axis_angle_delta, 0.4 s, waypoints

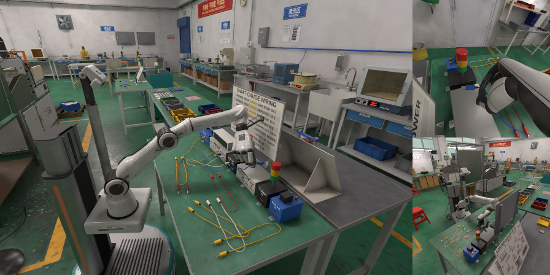R 784 4 964, 35 -13 -93, -35 -94 0, 0, tips 25 63 153, 26 80 155, 10 64 89, -14 61 79, -31 60 72. Base. Camera 493 -905 1554, 4 91 -42, 100 -4 0

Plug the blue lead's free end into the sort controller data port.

position: 0.0 0.0 -0.4; rotation: -0.28 0.10 -0.96 0.2; gripper: 0.0; thumb: 0.2 0.9 -0.6; index: 0.2 -0.9 -0.5; middle: 0.0 -0.1 0.1; ring: 0.0 0.0 0.0; little: 0.1 -0.1 0.0
base: 0.0 0.0 0.0
